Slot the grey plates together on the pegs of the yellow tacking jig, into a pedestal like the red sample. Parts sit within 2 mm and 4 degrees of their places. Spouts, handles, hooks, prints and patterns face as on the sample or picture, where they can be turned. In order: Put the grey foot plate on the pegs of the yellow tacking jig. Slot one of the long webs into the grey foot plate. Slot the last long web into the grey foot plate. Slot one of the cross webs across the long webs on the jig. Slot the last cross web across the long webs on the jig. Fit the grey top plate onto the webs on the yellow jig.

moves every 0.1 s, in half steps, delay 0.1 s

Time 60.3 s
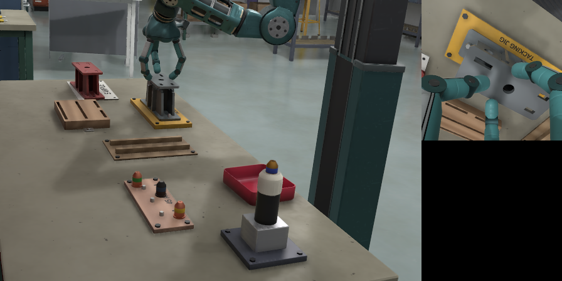C520 R472591626497600508538508408040t500488645i532518653m468518653e545551610

R500510498
R500508500
R502508500
hold
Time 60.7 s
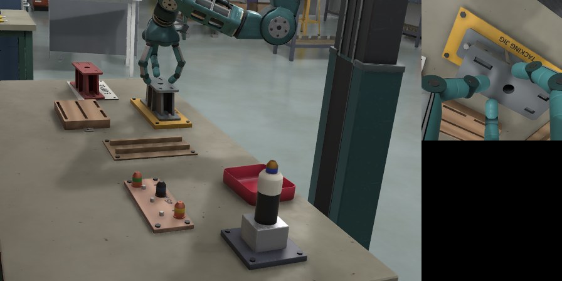C520 R472593626497600508538508408040t500488645i532518653m468518653e545551609

R500500500
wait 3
Ri469482485
R500498500t500490504i478487491m522487491
R500496500t500469508i501500499m499500499
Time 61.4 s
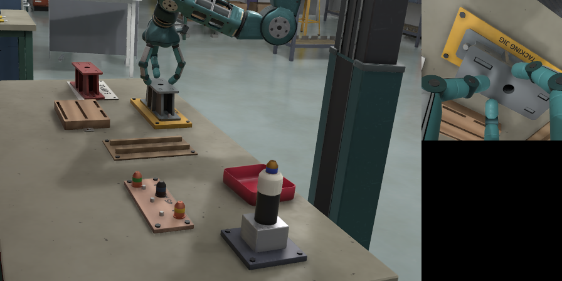C520 R472593626497600508538508408040t500488645i532518653m468518653e545551610

R500494500t500456508i519511500m481511500
R500484500t500461504i523514500m476514500
R500474500t500477500i521512500m478513500
R500458500i510506499m490506499
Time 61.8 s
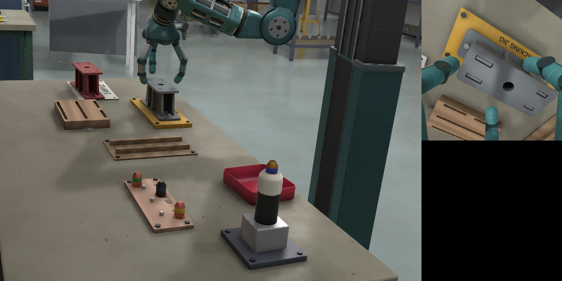C520 R472590626497600508538508408102t500441653i551530653m448530653e545551609

R500444500i503502499m498501499
R500432500
R500428500500500500500
R500438500
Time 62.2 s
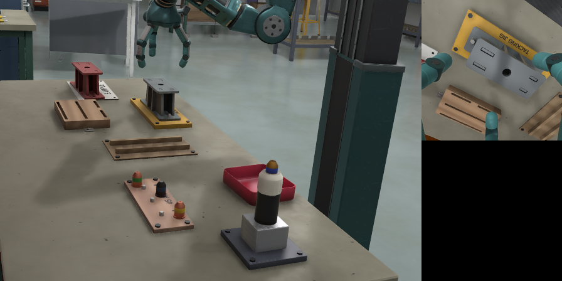C520 R472579626496600508538508408108t500438653i554531652m446531653e542550609

R500456498
R500476500
R500492500
hold
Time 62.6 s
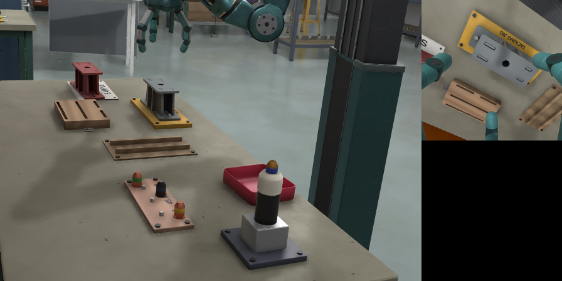C520 R472571626496600508538508408108t500438653i555531652m446531652e537549609

hold
hold
hold
hold
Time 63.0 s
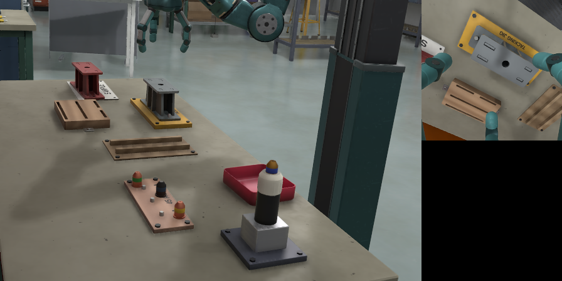C520 R472571625497600508538508408108t500438653i555531652m446531652e537549609

hold
hold
hold
hold
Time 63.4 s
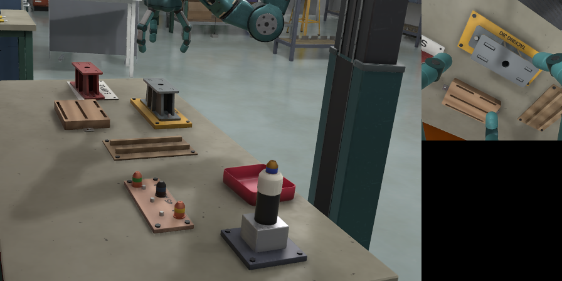C520 R472571625497600508538508408108t500438653i555531652m446531652e537549609

done
